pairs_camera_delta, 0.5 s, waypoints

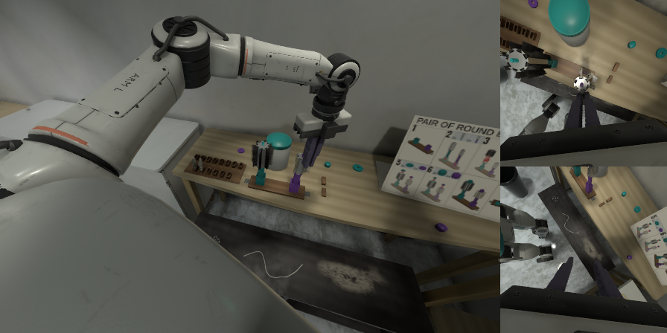R 437 137 215, -16 49 86, 84 -39 38, 51. L 182 -13 540, 0 70 72, 97 -18 18, 6. Base. Head 38 46. Camera 577, 0 -70 -72

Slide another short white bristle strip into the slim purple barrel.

R: position x=+0 y=+0 z=+0 | L: position x=+0 y=+15 z=+16 rotation rx=+0.1 ry=+0.1 rz=-0.1 grip=-6 | base forward=+0 left=+0 turn_left=+0.0 | head pan=-0.1 tilt=+0.0
